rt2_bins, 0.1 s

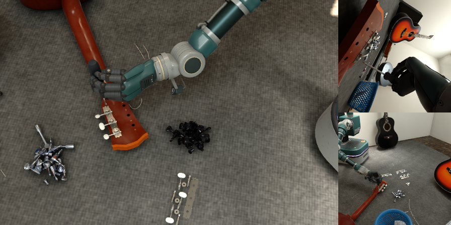R 587 -567 151, 59 -78 -19, 80 58 13, 19, tips 4 28 123, 21 60 125, 4 63 126, -13 64 123, -26 59 109. Camera 823 -87 1004, -34 -33 -88, -80 60 8

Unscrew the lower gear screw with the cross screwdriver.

0 128 129 128 129 131 109 245 128 128 128 128 128 128 128 128 128 128 128 128 128 128 128
